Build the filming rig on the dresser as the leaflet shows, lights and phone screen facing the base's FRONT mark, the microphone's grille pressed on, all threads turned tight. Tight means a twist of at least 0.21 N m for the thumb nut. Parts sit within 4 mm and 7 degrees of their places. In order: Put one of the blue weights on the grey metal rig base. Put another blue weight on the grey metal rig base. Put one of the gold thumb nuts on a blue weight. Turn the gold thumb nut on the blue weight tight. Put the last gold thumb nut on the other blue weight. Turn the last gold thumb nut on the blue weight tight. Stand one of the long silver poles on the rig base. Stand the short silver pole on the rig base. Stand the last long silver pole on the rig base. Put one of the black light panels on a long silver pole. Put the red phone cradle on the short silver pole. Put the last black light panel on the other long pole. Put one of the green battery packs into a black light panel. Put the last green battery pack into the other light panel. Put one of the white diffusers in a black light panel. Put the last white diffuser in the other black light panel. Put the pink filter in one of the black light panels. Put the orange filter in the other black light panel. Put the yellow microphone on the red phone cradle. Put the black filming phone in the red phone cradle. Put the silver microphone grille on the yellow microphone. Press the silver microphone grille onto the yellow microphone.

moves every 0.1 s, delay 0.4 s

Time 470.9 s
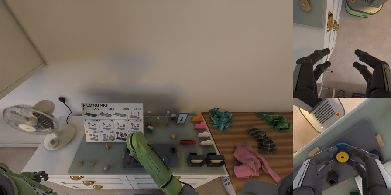C544 R489695309500600499406500534020t519482647i518519647m482518647r482481647e540643253 L364682271501600500516500401059t518538646i518463647m482463647r482537647e434640248

R501500499500442501500
R502499499500442500500
R501499499500441500500
R501500499500441500500
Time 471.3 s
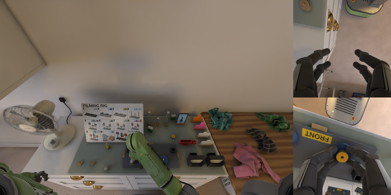C544 R488695309500600499414500448020t519482647i518519647m482518647r482481647e540642253 L364682271501600500516500401059t518538646i518463647m482463647r482537647e434640248

R501500500500442500500
R500499499500442500500
R501499499500441501500
R501499499500441501500
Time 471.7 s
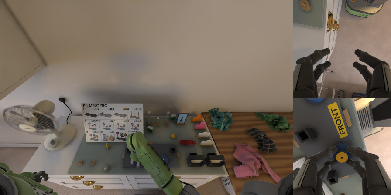C544 R489695309501600499486499401020t519482647i518519647m482518647r482481647e540639253 L364682271501600500516500401059t518538646i518463647m482463647r482537647e434640248

R501500499500442500500
R501500500501441500500
R501499499500441501500
R501499499500441500500
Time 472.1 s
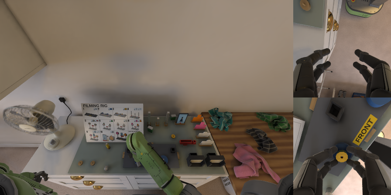C544 R489694309500600499568499426020t519482647i518519647m482518647r482481647e540637252 L364682271501600500516500401059t518538646i518463647m482463647r482537647e434640248

R501499499500442500500
R501500499500442500500
R501500500500441501500t500503500i500497500m500497500r500503500
R501500499500441501500t500505500i500495500m500495500r500505500
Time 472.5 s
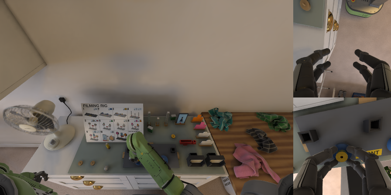C544 R489694309501600500598499517020t519482647i518519647m482518647r482481647e541635252 L364682271501600500516500401059t518538646i518463647m482463647r482537647e434640248

R501500499500446500500t500505500i500495500m500495500r500505500
R500499500500466500500t500505500i500494500m500495500r500505500
R501499499500488500500t500504500i500495500m500495500r500505500
Rt500508496i500488495m500488495r500512495
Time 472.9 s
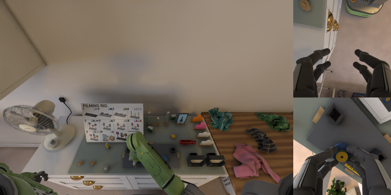C544 R489695309500600500558500581016t519485647i518516647m482516647r482484647e541632252 L364682271501600500516500401059t518538646i518463647m482463647r482537647e434640248

Rt500515493i500479490m500479490r500521490
Rt499511495i500484492m500485493r500514493
R501499499t499509496i500485493m500488494r500513494
R501498499500512500500t499506497i500487494m500490495r500511495
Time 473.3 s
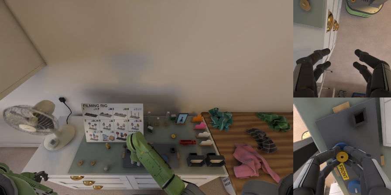C544 R489695309500600500531500595005t519490646i518510647m482510646r482491646e541631252 L364682271501600500516500401059t518538646i518463647m482463647r482537647e434640248

R501499499500535500500t499506498i500489495m500491496r500510496e500495500 Le500501500
R501499499500550500500r500509496
R501498499501555500500i500489495
R501499499501556500500
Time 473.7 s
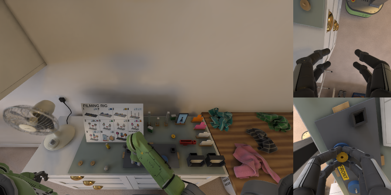C544 R489695309500600500538500593000t519494644i518507645m482505644r482494644e541631252 L364682271501600500516500401059t518538646i518463647m482463647r482537647e434640247

R501499499500556500500t499505498i500491496m500493497r500507497
R501499499500555500500t499504498i500493497m500495498r500505498
R501499499500555500500t499503499i500494498m500496499r500504499
R501499499500556500500t499502499i500496498m500497499r500503499
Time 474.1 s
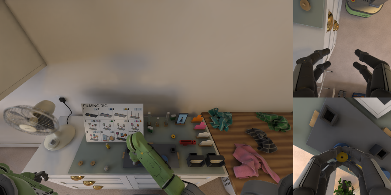C544 R489695309500600500593500538000t519494645i518507645m482505644r482495644e541632252 L364682271501600500516500401059t518538646i518463647m482463647r482537647e434640247

R501499499500556500500i500496499m500498500r500502500
R501499499501556500500t500501500i500497499m500499500r500501500
R501499499501555500500t500501500i500498499m500500501r500501500
R501500499500555500500t499500500i500499499r500499500
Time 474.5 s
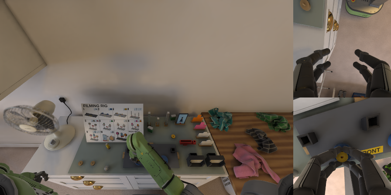C544 R489695309500600499585500447000t519493646i518507646m482506645r482494645e541635252 L364682271501600500516500401059t518538646i518463647m482463647r482537647e434640248

R501500500500556500500t499500500
R502500500500556500500m500501500
R502500499500555500500i500499500
R502500499500555500500
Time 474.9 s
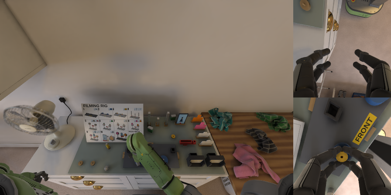C544 R489695309500600500517500401000t519492646i518508646m482507646r482493646e541638252 L364682271501600500516500401059t518538646i518463647m482463647r482537647e434640248

R502500499500556500500
R501500499500556500500i500500499
R501500499499555500500
R501500499500555500500r500499501
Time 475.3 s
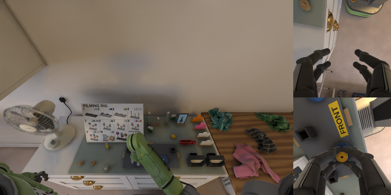C544 R489695309500600500447500415000t519492646i518508646m482508646r482493645e541640252 L364682271501600500516500401059t518538646i518463647m482463647r482537647e434640248

R501500499500555500500t500499500
R501500499500556500500i500499500
R501500499500556500500
R501500499500555500500t500501500i500498500m500498500r500501500
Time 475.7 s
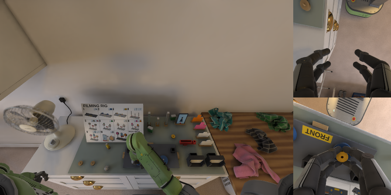C544 R489695309501600500401500483001t519492646i518509646m482508646r482493645e540642253 L364682271501600500516500401059t518538646i518463647m482463647r482537647e434640248

R501500499500555500500i500497499r500501499
R501499499500556500500i500498499r500500499
R501500499501556500500t500496500i500503500m500503500r500496500
R501500499501543500500t499492500i500508500m500508500r500491501
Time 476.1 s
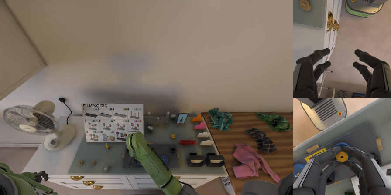C544 R489695309501600500422501562001t519491646i518508646m482508646r482493646e540644253 L364682271501600500516500401059t518538646i518463647m482463647r482537647e434640248

R501499499500520501500t499491501i500510501m500510501r500490502
Rt500493501i500510501m500510501r500490501
Rt500497500m500505500r500495500
R501500499500500500500i500502500m500502500r500498500
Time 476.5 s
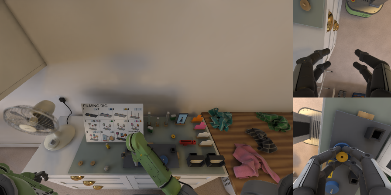C544 R489695309501600500487500599006t519488646i518510646m482510646r482490646e540646253 L364682271501600500516500401059t518538646i518463647m482463647r482537647e434640248

hold
R501499499i500499500
R501499499500487500500r500501500
R501499499501465500500
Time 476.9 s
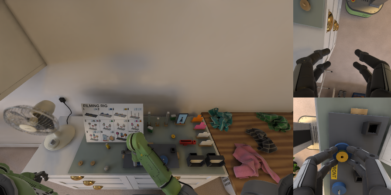C544 R489695309500600499492501600021t518482646i518519647m482518646r482481647e540646253 L364682271501600500516500401059t518538646i518463647m482463647r482537647e434640248

R501500499501450500500
R501500499500445500500
R501500499500444500500
R501500499500444500500
R501499499500444500500
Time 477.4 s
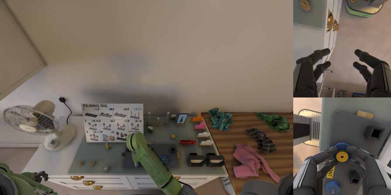C544 R489695309500600500459500591020t518482646i518518647m482519646r482482647e540645253 L364682271501600500516500401059t518538646i518463647m482463647r482537647e434640248

R501499499500444500500
R501499500500444500500
R501500499500445500500
R501500499500445500500
